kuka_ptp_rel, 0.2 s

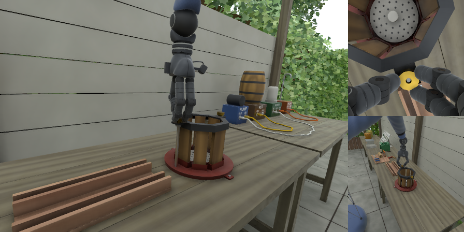R joints -14 124 -1 121 -58 19 6, 553 -583 187, 0 0 -100, -57 82 0, 15, tips 0 -19 176, 15 20 178, -15 16 178. Torso joints 642. Base. Camera 409 -43 297, 27 -94 -20, -96 -29 6

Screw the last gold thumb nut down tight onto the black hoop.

PTP_REL {A1 -0.31, A2 -0.60, A3 0.80, A4 -0.37, A5 -0.97, A6 0.12, A7 8.69}
GRIP(0.0)
